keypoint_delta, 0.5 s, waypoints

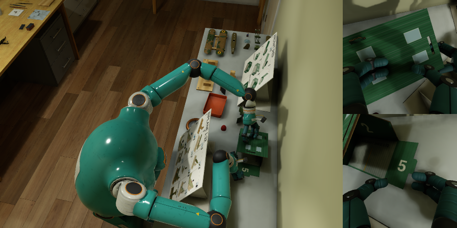R 309 1357 817, 49 82 28, 11 26 -96, 45, tips 0 -31 129, 12 30 130, -12 30 131. L 373 1295 938, 7 84 -54, -63 -38 -68, 45, tips 0 32 130, 12 -30 131, -12 -30 129. Base. Camera 1393, -1 76 65, 100 2 0

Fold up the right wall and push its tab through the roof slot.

R505519518505510483478513474t500500500i500500500m500501500 L501513501490494491504505506t500500500i500500500m500477507 B500500500
